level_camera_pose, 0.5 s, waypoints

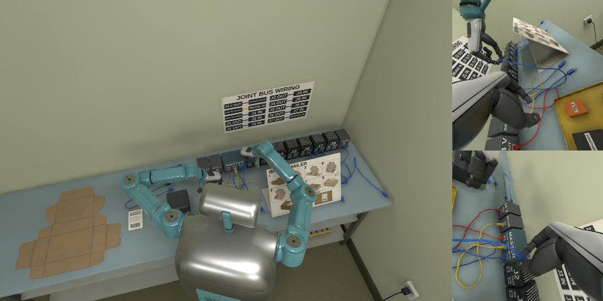R 63 1248 942, 13 98 18, -81 0 59, 4, tips 17 32 125, 18 57 126, 7 45 63. L -123 1299 810, 0 100 0, -87 0 -49, 15, tips 15 -26 124, 15 -68 125, 6 -43 74. Base. Camera 1492, -4 78 63, 100 5 0
R516812485513598518419500559004t500500500i500500500m500500500 L469825452500600500413500451015t500500500i500500500m500500500 B500500500

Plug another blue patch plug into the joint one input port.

R516812485512598517419500559000t503520493i502481492m500499501 L469825452500600500412500452016t500501500i500501500m500500499
